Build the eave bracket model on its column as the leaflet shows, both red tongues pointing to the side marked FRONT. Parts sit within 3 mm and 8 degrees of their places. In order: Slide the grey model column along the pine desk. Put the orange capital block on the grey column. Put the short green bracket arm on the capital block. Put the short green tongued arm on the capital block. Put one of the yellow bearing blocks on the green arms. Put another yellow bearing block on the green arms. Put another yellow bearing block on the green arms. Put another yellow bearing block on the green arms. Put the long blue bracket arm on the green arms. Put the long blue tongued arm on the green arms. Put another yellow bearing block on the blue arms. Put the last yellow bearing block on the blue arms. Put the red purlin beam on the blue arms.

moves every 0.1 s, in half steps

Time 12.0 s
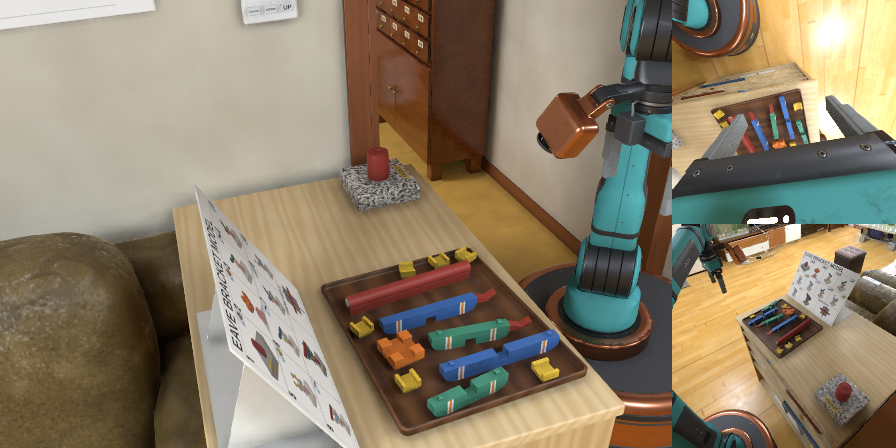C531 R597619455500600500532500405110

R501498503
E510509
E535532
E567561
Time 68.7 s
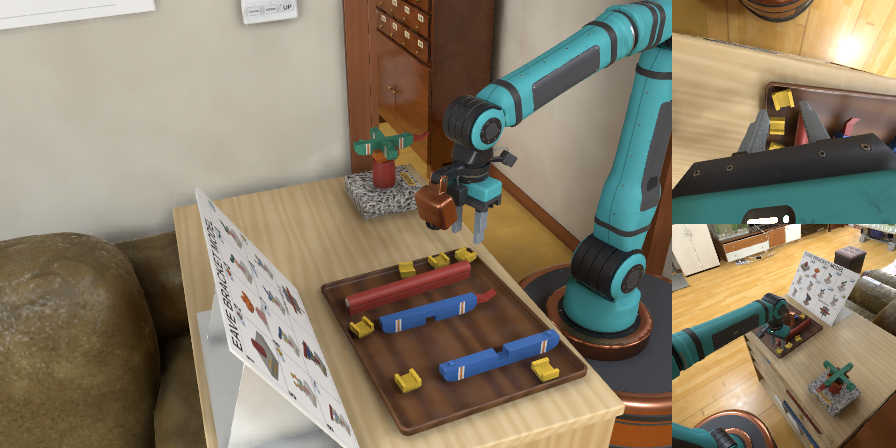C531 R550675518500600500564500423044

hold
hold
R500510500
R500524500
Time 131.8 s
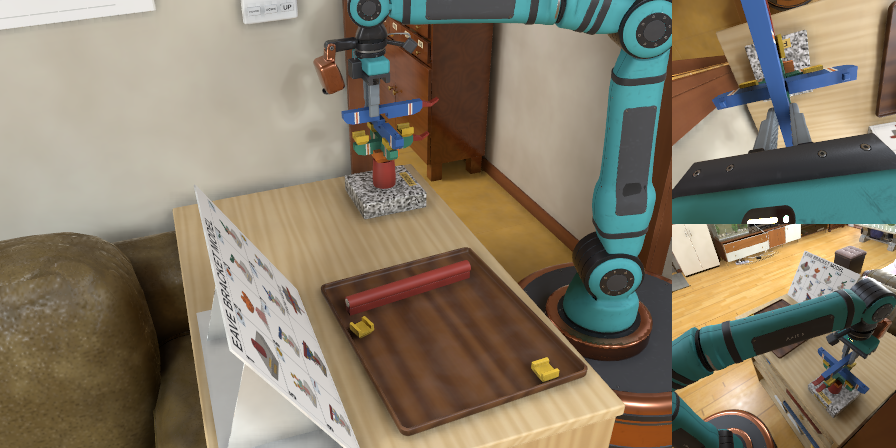C531 R508637586500600500528500404017

R502524499
R502524499
R502522499
R502520499
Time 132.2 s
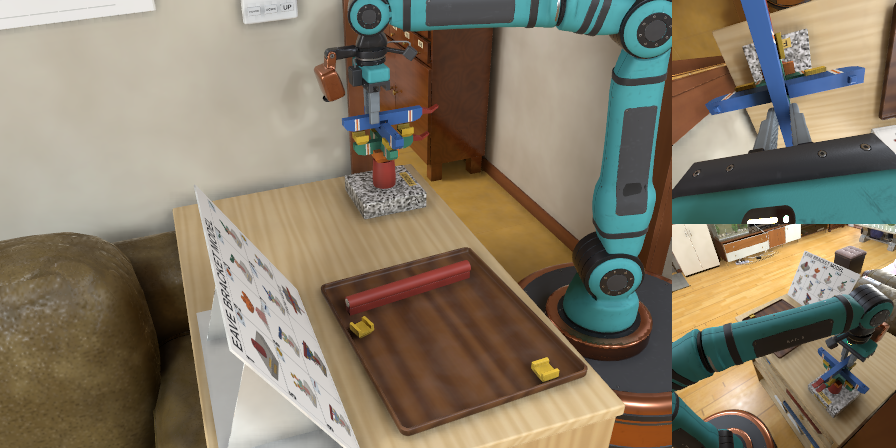C531 R508641585500600500528500404017

R502518499
R502514499
R502510499
R502508501
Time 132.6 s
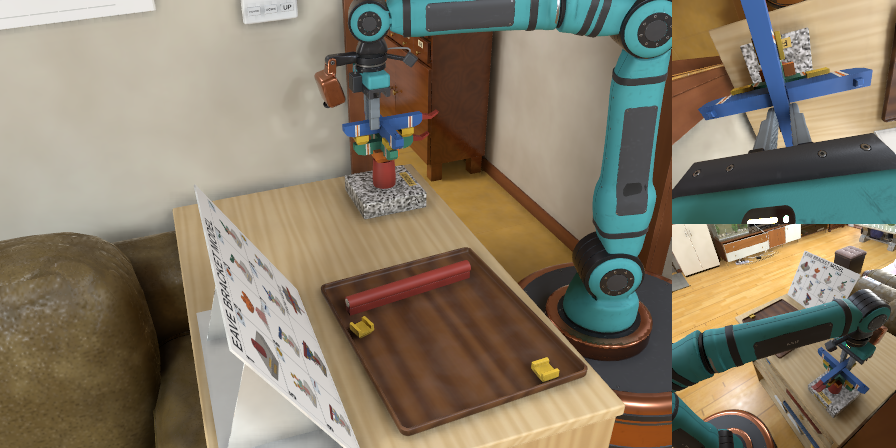C531 R508644585500600500528500404017

R502506501
R502504501
hold
hold
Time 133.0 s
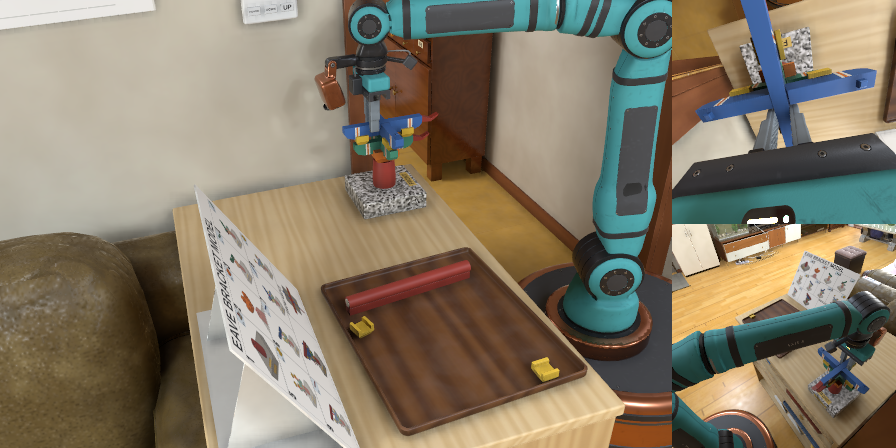C531 R508645585500600500528500404017

hold
R504498499502500501527
hold
hold
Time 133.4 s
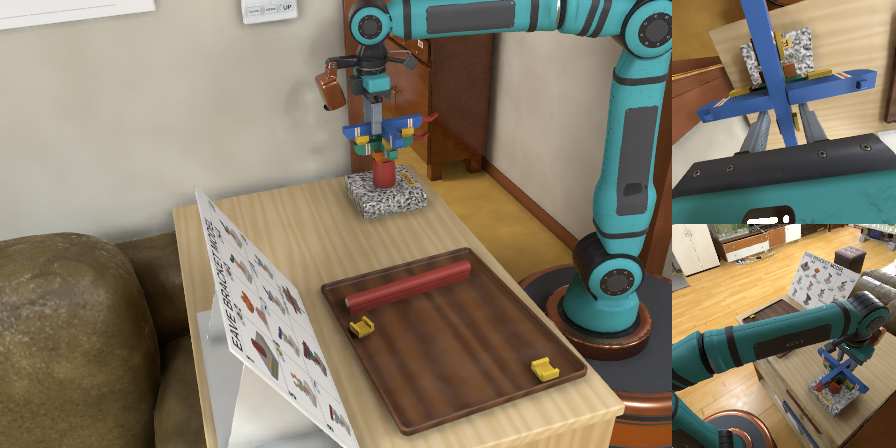C531 R509646585500600500528500404041

hold
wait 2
R502472499
R504446495
R512424472500498500500
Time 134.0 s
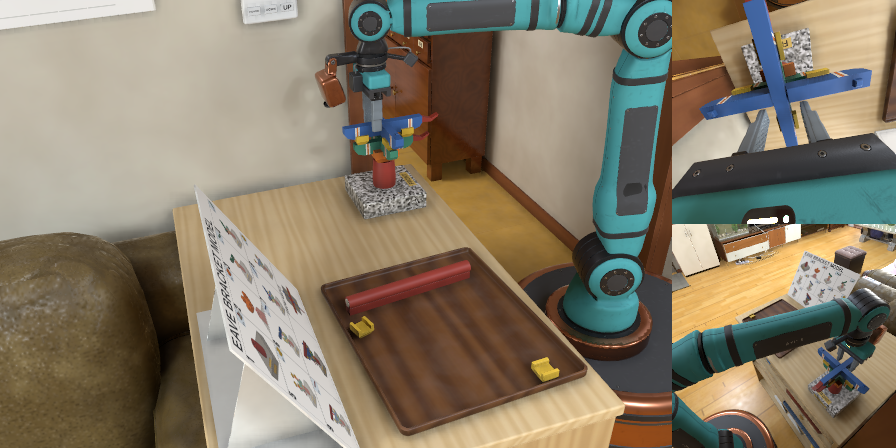C531 R509642585500600500528500404044

R527422443500492500500
R543440404501472496500
R557462377502450494500
R562482365503434491500
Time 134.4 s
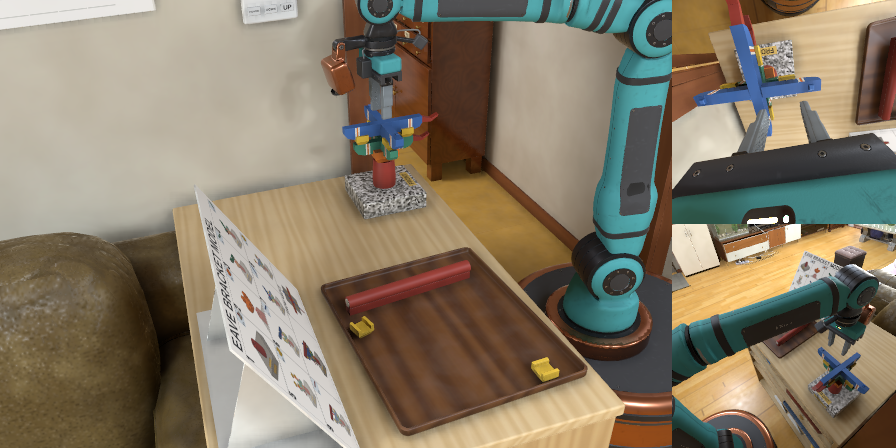C531 R513633575501600501536501407044

R562490365504426491500
R558496374505424491500
R555500379506422492500
R554502387507422493500
